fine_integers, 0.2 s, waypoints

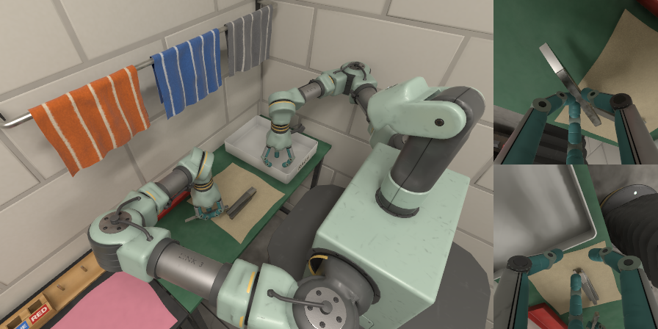R 407 -232 934, 1 0 -100, -58 82 0, 44, tips 0 -30 146, 26 15 146, -26 15 147. L 470 64 884, 0 0 -100, 84 -54 0, 6, tips 0 17 146, 4 -6 145, -6 -6 143. Base. Camera 49 362 1625, 45 -53 -72, -78 -62 -3
40700,-23203,93414,-9479,29872,-29,4390,0,-2965,14636,2605,1503,14640,-2601,1522,14678,47030,6426,88437,27573,15047,-67,601,0,1739,14640,401,-573,14549,-648,-571,14334,0,0,0

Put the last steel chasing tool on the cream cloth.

40695,-23187,93419,-9478,29869,-27,4400,0,-2975,14635,2569,1492,14630,-2585,1525,14684,46720,3263,88511,26404,16900,1,1067,-100,-450,13444,-1854,1073,12562,1216,732,12845,1,-2,2
